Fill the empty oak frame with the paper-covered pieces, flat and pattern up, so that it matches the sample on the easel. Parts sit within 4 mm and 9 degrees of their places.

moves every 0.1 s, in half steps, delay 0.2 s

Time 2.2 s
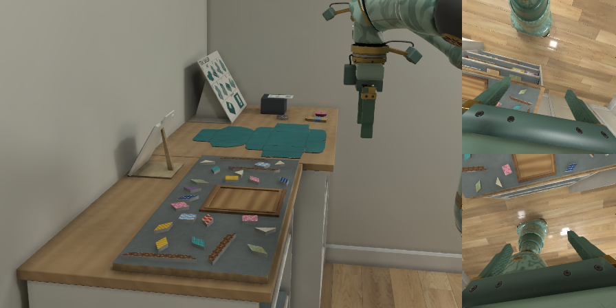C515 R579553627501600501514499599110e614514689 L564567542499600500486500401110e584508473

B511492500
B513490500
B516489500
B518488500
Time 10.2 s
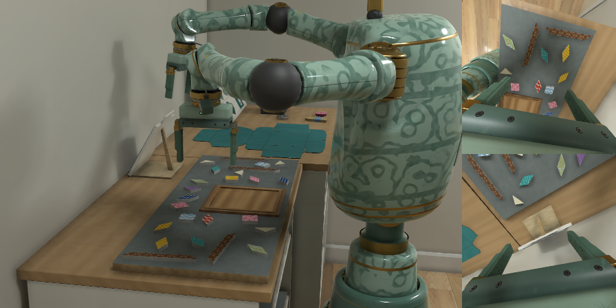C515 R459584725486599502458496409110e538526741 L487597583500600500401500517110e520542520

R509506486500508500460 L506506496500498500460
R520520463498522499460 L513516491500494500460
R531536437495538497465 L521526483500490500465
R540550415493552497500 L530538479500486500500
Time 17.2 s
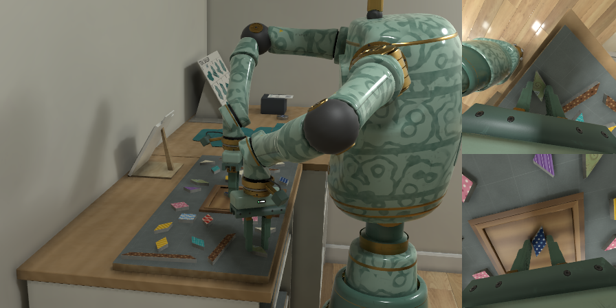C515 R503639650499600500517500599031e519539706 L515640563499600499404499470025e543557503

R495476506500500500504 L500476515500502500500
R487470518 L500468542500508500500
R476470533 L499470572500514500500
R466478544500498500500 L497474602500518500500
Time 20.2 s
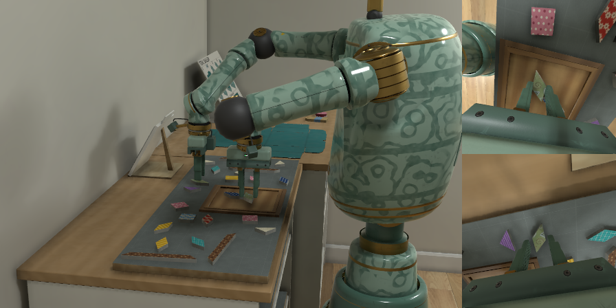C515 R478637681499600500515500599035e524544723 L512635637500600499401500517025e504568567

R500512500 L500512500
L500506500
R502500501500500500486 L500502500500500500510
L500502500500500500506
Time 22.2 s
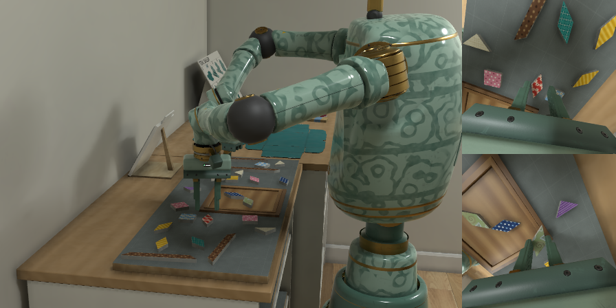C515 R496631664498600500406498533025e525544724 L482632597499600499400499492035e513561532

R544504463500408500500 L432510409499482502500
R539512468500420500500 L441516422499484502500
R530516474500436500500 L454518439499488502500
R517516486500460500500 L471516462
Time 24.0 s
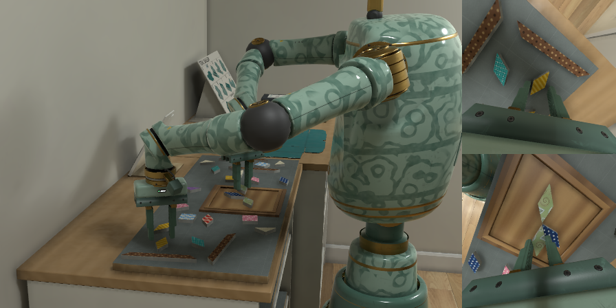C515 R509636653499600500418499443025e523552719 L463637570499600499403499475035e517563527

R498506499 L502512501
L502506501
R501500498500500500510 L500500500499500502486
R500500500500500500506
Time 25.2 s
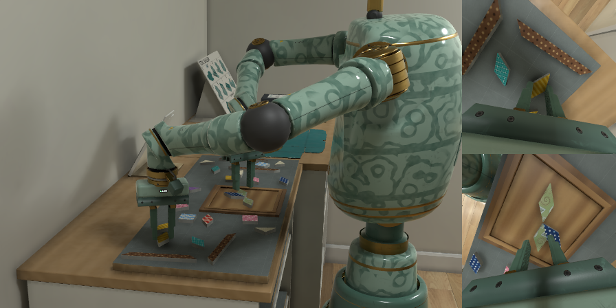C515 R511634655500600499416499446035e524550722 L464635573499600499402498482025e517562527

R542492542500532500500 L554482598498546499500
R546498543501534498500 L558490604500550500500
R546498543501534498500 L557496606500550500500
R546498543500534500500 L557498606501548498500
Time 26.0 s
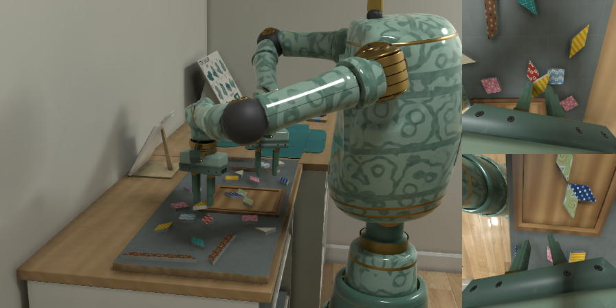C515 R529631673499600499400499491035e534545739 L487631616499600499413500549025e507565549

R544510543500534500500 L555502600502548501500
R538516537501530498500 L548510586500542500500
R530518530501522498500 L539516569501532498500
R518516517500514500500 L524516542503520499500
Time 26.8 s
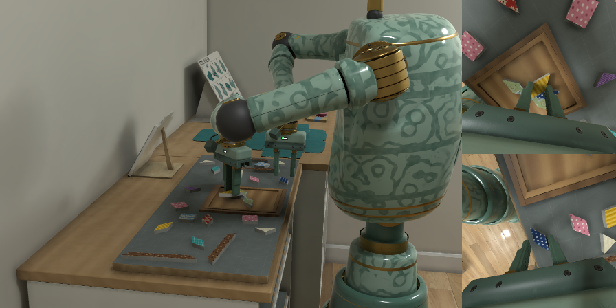C515 R540636685499600499403500522035e545549751 L501635643499600499442500582025e505570573

hold
L500498500
hold
L498498499500502500500
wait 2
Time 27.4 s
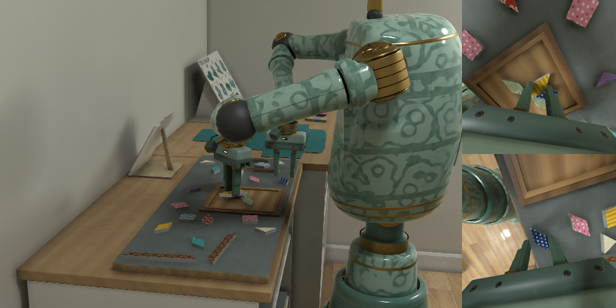C515 R540636685499600499402500522035e545549751 L501635644499600499442500582025e505570573

hold
R500508500503502499500 L503500497
R499516502 L503504497500498500500
R499512502 L503510497
L502512501
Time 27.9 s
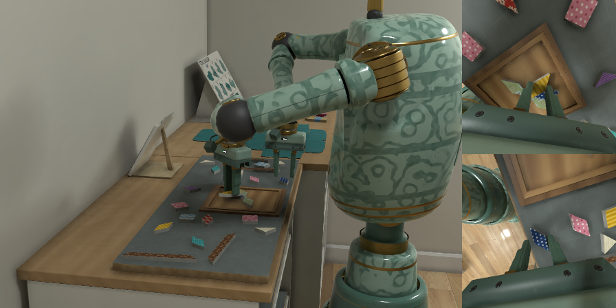C515 R540637685500600500403500523035e544550750 L501636643499600499443500582025e505570573

R500504500 L501508503
R500508500 L503504503
R500506500
R502502501500500500486e506510505 L502500501500500500510
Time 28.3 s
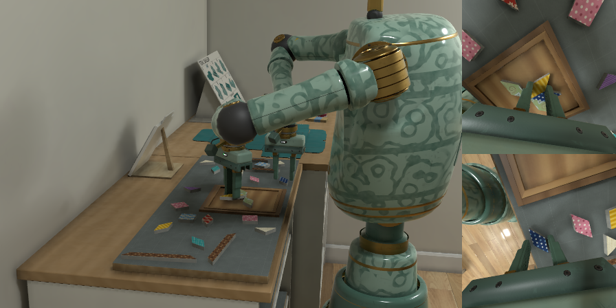C515 R540639685500600500403500523035e544551750 L501638643499600499442500581025e505572573

L500500500500500500506
hold
hold
R499498497500500500495 L501498498
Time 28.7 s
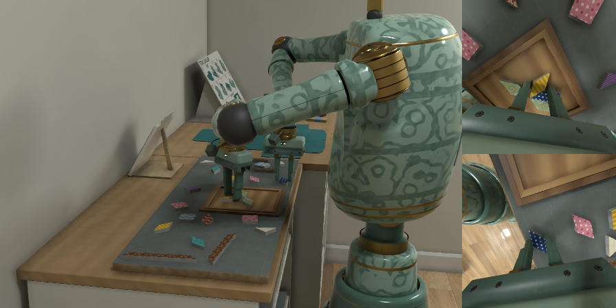C515 R540640685500600500403500523025e545552750 L501638644499600499442500581031e505572573

R498488495500496500500 L503486495500502500500
R494476489499492502500 L507474485500506500504
R487468467500482500500 L516470461500514500500
R474468446500472500500 L524472434500522500500
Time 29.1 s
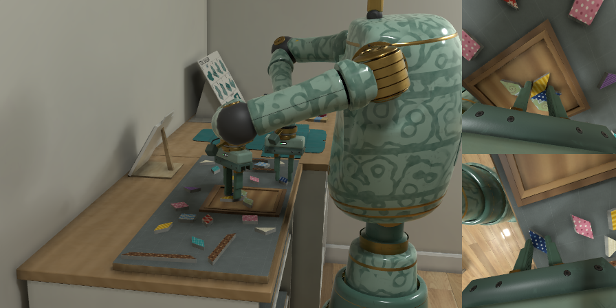C515 R539638684500600500402500521025e544551750 L502636643499600499443500582032e505570572

R463474423500462500500 L530482408500530500500
R459482413500454500500 L536492393498536499500
R459490408500450500500 L541500387498538499500
R456496409497450501500 L542502385499538497500
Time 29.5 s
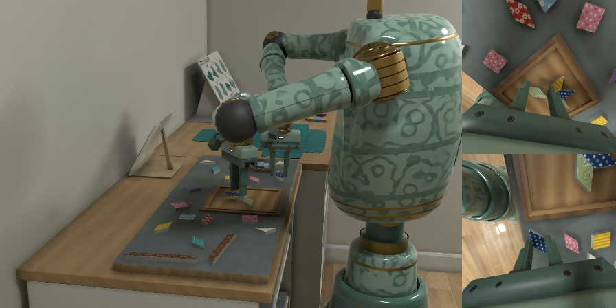C515 R533632672500600500400500498025e531547736 L507631628498600500459499591035e506567554

R456500409497450501500 L541506387499538497500
R457504412499452502500 L540512391498538499500
R463510423499458502500 L535518406498532499500
R472516441499468502500 L530520426498524499500
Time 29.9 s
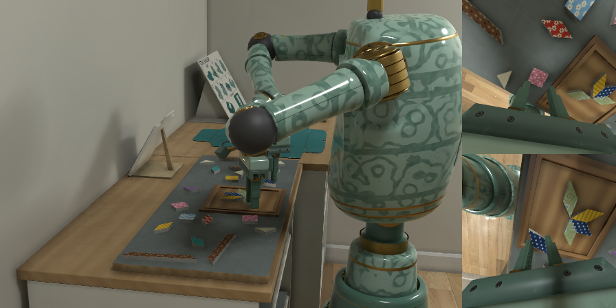C515 R524632652500600500408500461025e522548717 L516632604499600500486500599035e516567530

R483516466497480501500 L518516456498516499500
R492512485497490501500 L508512477498508499500
R497508497 L503508493
hold
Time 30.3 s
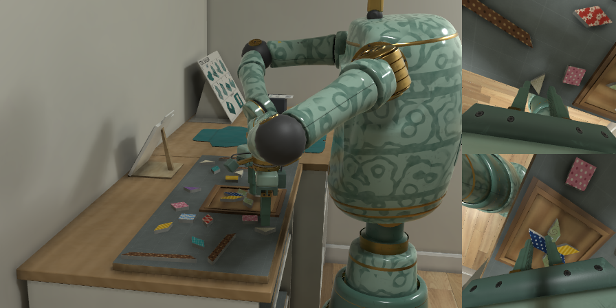C515 R519635640500600499418500443025e520552709 L521636590499600500502500600035e525567520

hold
hold
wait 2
R499500502
hold
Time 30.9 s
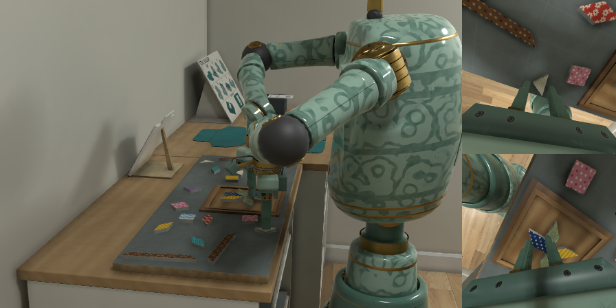C515 R519635640500600499418499443025e520553709 L521637590499600499502501600035e525567520

hold
hold
R502506501502498501500 L500506500502502501500
R503514499 L502514501
R502512496 L503514499
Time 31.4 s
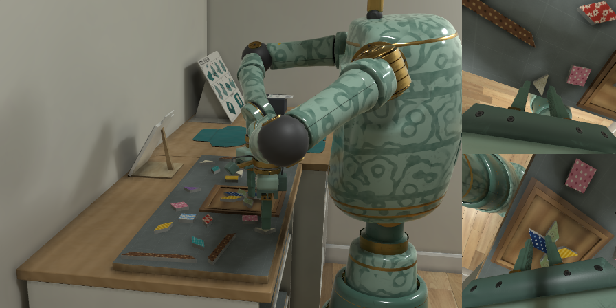C515 R519636640500600499418499442025e520553709 L521637590499600500503501600035e525568520

R497506497 L500510500
L500506500
R500500500501500498510 L502502501500500500486
R503500499500500500506
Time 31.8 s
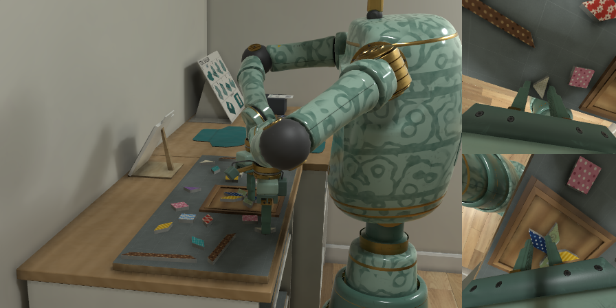C515 R518638640500600499419499442025e520555708 L521640590499600500503500600035e526569520

R500500500500500500500
R500500500
R500496500 L500500500
R498486504 L498488504500496500500
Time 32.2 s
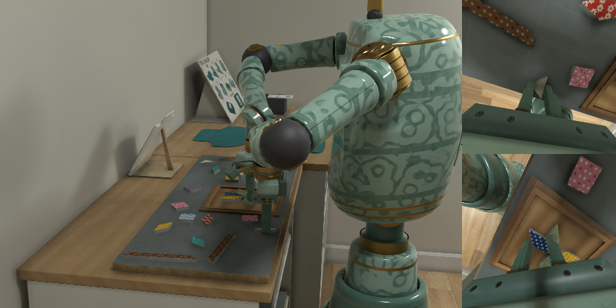C515 R519638640500600500419500442031e520555707 L521639590499600500503500600021e525569520

R495476515499502502504 L495476511500492500500
R487470538500506500500 L488470530500480500500
R476470562500508500500 L482470549500466500500
R468482584500510500500 L473474567500454500500
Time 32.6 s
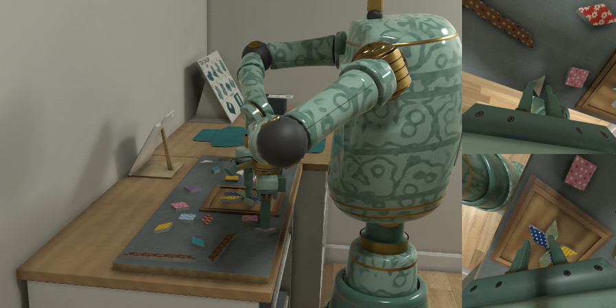C515 R517634644500600500418499443035e521551712 L520636593499600500495500600021e523568522

R463494599500514500500 L467480580500446500500
R461498603500514500500 L465488585500442500500
R460500605500514500500 L466496583500440500500
R461500603501514498500 L467498581500440500500
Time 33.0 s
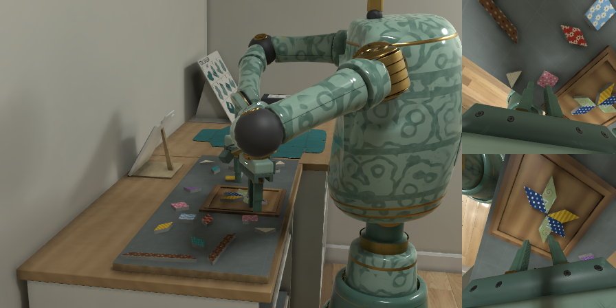C515 R509631663499600499413499451035e527548729 L513631609499600499458500591021e512567538

R461500603501514498500 L467500581502442501500e474504580
R458498604502514501500 L466498583502442501500e480504581
R458500604502514501500 L466500583502442501500
R459506602502514501500 L466500583501442503500
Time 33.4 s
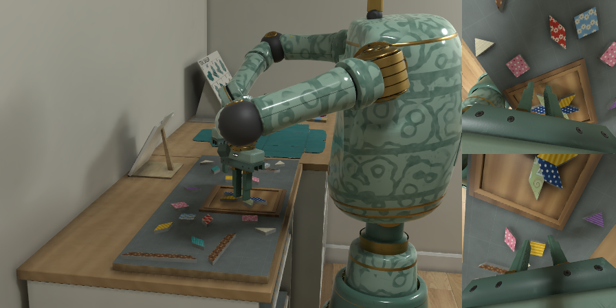C515 R500631686500600499408500460035e537548743 L505631626499600499423500564021e505567556

R463514599500514500500 L467504580501444503500
R468516587500512500500 L472510569502450501500
R474518570502508501500 L477516553502460501500
R485516542502506501500 L486516531502476501500
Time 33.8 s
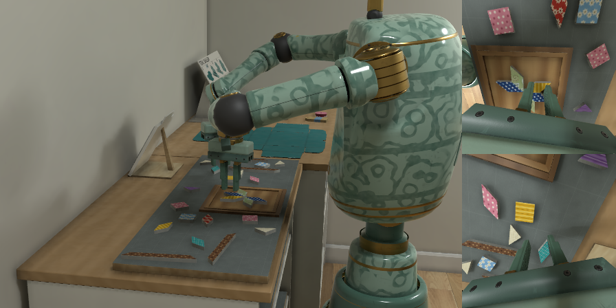C515 R491634707500600499405500470035e543550749 L498632643499600499404499528021e503566573

R492510518 L493514515502490501500
R497504505
hold
R501500498
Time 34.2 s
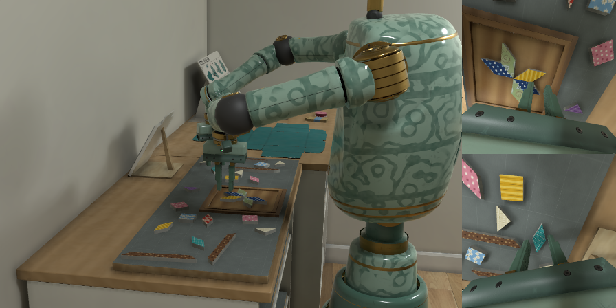C515 R488637713500600499404500472035e544552750 L496635648499600499401499517021e504568578

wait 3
R501498498
L503500499
R501498498
hold
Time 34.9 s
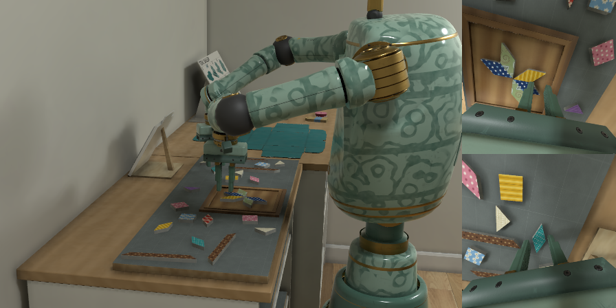C515 R488637712500600499404500472035e544552750 L496635648499600500402499517021e504568578

L500500500
hold
L502492496500502500514
L504480491500504500500
L513476473500518500500
L524484443500540500500
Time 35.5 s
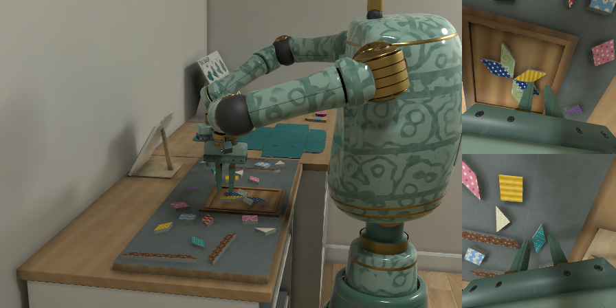C515 R488637712500600499404500472035e544552750 L496634647499600500402499518035e504567577

L536492413500560500500
L544498390498574499500
L549500380498582499500
L553500377498586499500
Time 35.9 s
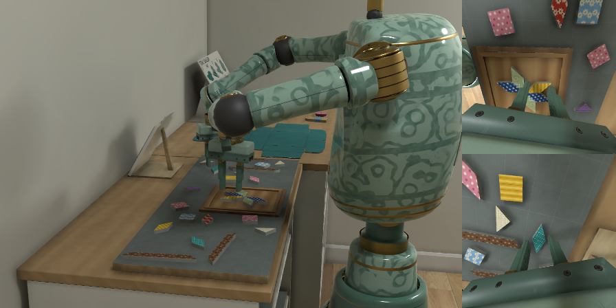C515 R488637712500600499404500472035e544552750 L502631634498600500413498550035e504566559

L553504377498586499500
L553510377498586499500
L548516388498578499500
L541520407498566499500
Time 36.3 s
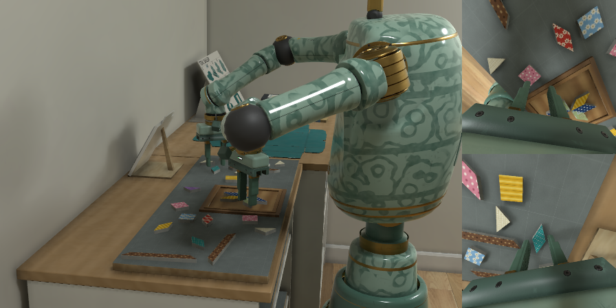C515 R488637712500600499404500472035e544552750 L513632608498600500459499591035e515567533

L529520434498546499500
L517516464498524499500
L507510485500510500500
hold
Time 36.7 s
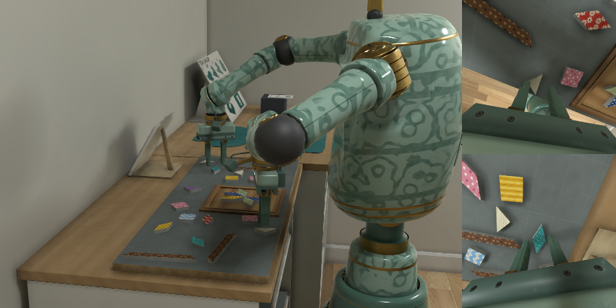C515 R489636712500600499404500472035e544552750 L521636590499600500500500600035e525567520

hold
hold
L500506500498500499500
L500512500
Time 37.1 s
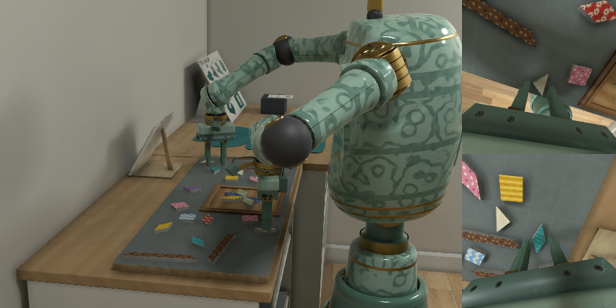C515 R488636712500600499404500472035e544552750 L521637589499600500503500600035e526568519

L500514500
L502512501
hold
L501502498500500500486
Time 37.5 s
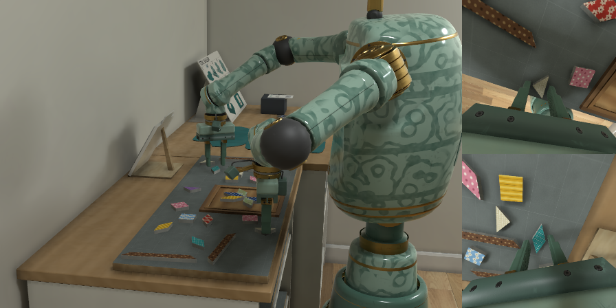C515 R488636712500600499404500472035e544552750 L521640589499600499503501600035e526569520

hold
hold
hold
L501496503500498500496
L499486506500496500500
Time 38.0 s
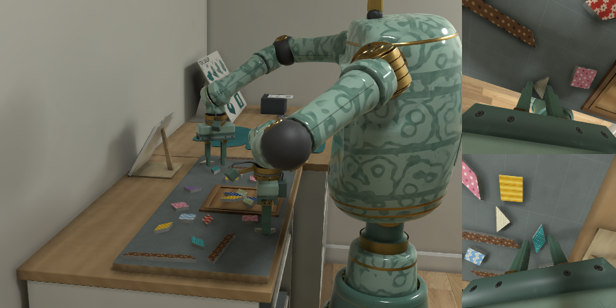C515 R488636712500600499404500472035e544552750 L521640589499600499503501600025e526569520

L495476515500490500500
L483470541500470500500
L471470572500450500500
L459474598500434500500
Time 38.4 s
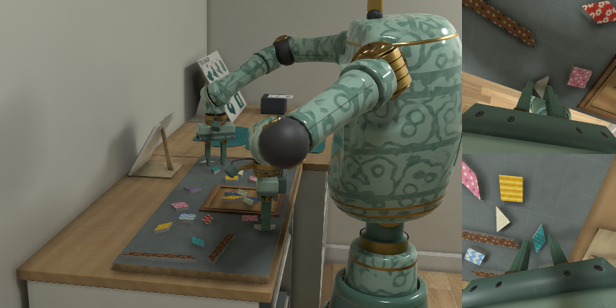C515 R489636712500600499404500472035e544552750 L520637592499600499496501600025e522568523

L453480615500422500500
L451488620502416501500
L450496622501414503500
L451502620501416503500e470504621
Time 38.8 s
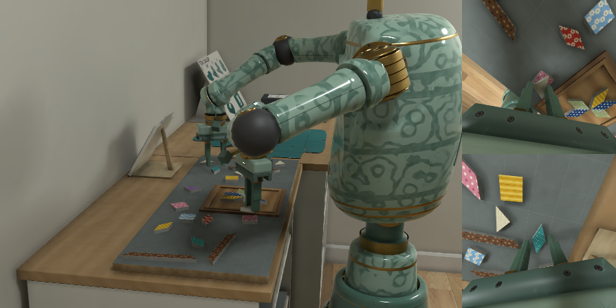C515 R488637712500600499404500472035e544552750 L511632613500600499447501585025e508567546

L452504619502418501500
L459510602502428501500
L467514580503444503500
L482516549503464503500
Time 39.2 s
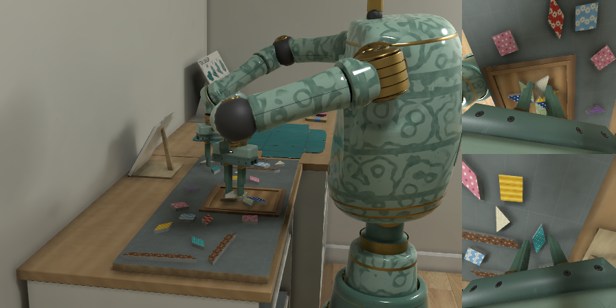C515 R488637712500600499404500472035e544552750 L500632639500600498408501539025e503567571

L490514522502482501500
L496508505
hold
hold
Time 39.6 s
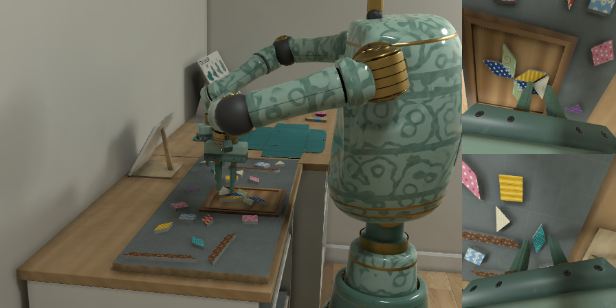C515 R488636712500600499404500472035e544552750 L496635648499600499401499517025e504568578

R500506500 L502508501
R500514500499500502500 L504516502
R501514498 L504514500
R502510501 L505506498
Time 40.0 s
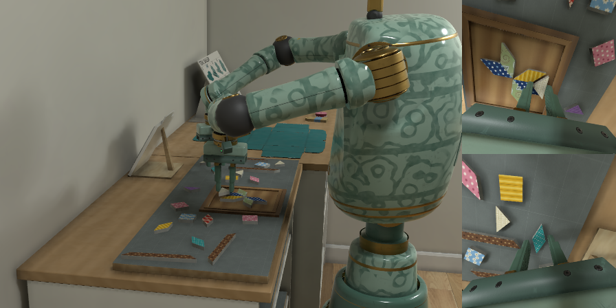C515 R488638712500600499404500472035e544553750 L496637648499600499401499517025e505569578

hold
R500502500500500500486 L503500499500500500510
L503500499500500500506
hold
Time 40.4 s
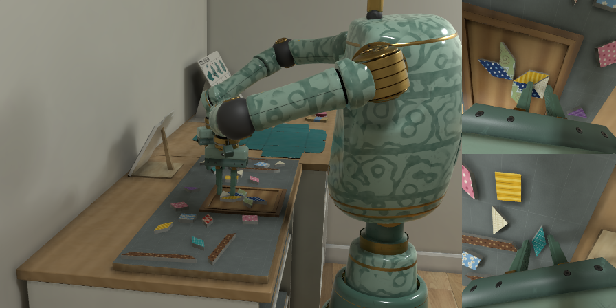C515 R488640712499600499404499472030e544554750 L497638648499600499401499517026e505570578

hold
R501498498500500500495 L500498500
R503486493 L497486497
R504474482500502500500 L492474488500500500505
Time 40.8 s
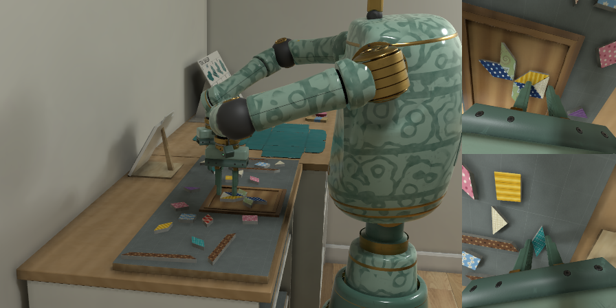C515 R488640712499600499404499472025e544554750 L497638648499600499401499517031e505570578

R509468456500508500500 L478468468
R516470423500514500500 L464472446
R520474395500518500500 L449482425500502500500
R524480377501520498500e449480448 L441492413
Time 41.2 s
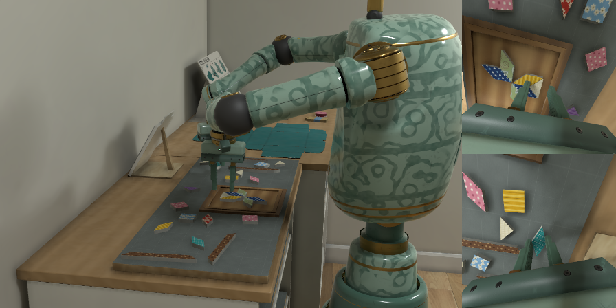C515 R490634703499600499402499478025e542550748 L493633641499600499401499517036e503566571

R529490372501522498500e445482437 L438498410500502500500
R529496372500522500500e444490426 L438500410500504500500
R527498371498522499500 L438498410
R527498371498522499500 L438500410
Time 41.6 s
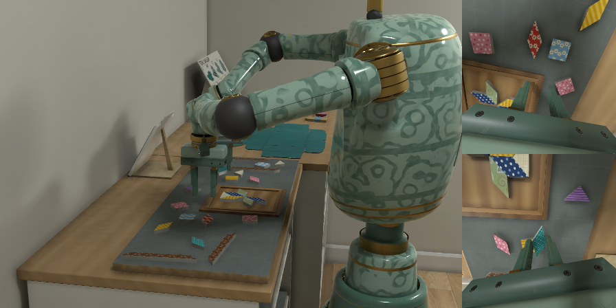C515 R496631676499600500400499493025e530547734 L480632622499600500402499519036e505565556

R527500371499522502500 L438506411499502502500
R528504374499522502500 L441514413
R524510392498518499500 L449516424500502500500
R519516416498514499500 L459518441500502500500
